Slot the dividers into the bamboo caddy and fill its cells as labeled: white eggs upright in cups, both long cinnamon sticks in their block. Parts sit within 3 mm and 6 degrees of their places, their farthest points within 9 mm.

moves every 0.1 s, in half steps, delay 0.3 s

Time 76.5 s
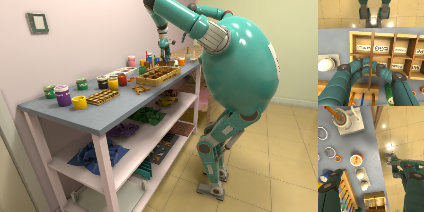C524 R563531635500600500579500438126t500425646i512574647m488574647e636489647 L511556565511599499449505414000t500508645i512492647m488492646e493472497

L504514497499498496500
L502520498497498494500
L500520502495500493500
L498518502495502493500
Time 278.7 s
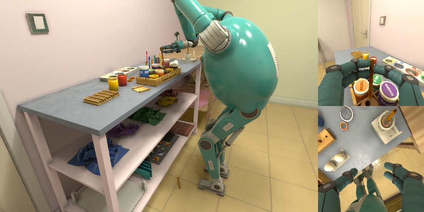C524 R568531644500600500588500547061t500460645i512538647m488538647e639490656 L504536536412511455454500589005t500513630i512491631m488491631e529465535

L500504500
hold
hold
hold
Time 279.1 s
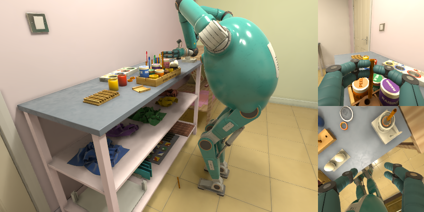C524 R568531644500600500588500547061t500460645i512538647m488538647e639490656 L505541536412500453453500588005t500513630i512491631m488491631e536473545

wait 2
L502504498
L505510495
L505512495498500498500
L505510495
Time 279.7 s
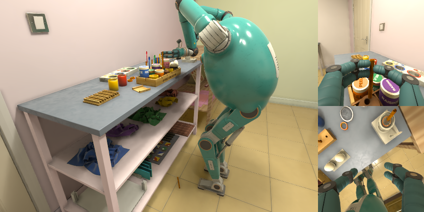C524 R568531644500600500588500547061t500460645i512538647m488538647e639490656 L505541536411500453453500589005t500513630i512491631m488491631e536472545

hold
hold
hold
hold
